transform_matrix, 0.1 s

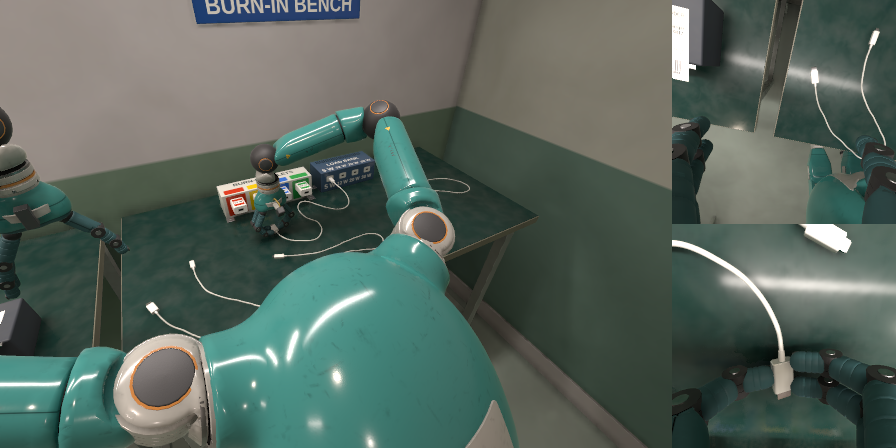R 514 -120 10, 1 0 -100, 6 100 0, 11, tips 0 -15 128, 12 13 130, -12 12 130. L 391 301 224, -1 0 -100, 0 -100 0, 126, tips 0 75 145, 12 -74 147, -12 -74 147. Base. Camera -158 182 600, 62 -49 -62, -61 -79 2
right matrix: -0.998 0.063 0.005 0.514 0.063 0.998 -0.001 -0.120 -0.005 -0.001 -1.000 0.010; gripper: 0.011; thumb: 0.000 -0.015 0.128; index: 0.012 0.013 0.130; middle: -0.012 0.012 0.130
left matrix: 1.000 0.003 -0.007 0.391 0.003 -1.000 0.000 0.301 -0.007 0.000 -1.000 0.224; gripper: 0.126; thumb: 0.000 0.075 0.145; index: 0.012 -0.074 0.147; middle: -0.012 -0.074 0.147
base: 0.000 0.000 0.000

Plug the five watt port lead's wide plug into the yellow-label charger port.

right matrix: -0.998 0.062 0.006 0.514 0.062 0.998 0.000 -0.120 -0.006 0.000 -1.000 0.001; gripper: 0.000; thumb: 0.000 -0.004 0.121; index: 0.012 0.003 0.124; middle: -0.012 0.001 0.124
left matrix: 1.000 0.003 -0.007 0.391 0.003 -1.000 -0.001 0.301 -0.007 0.001 -1.000 0.224
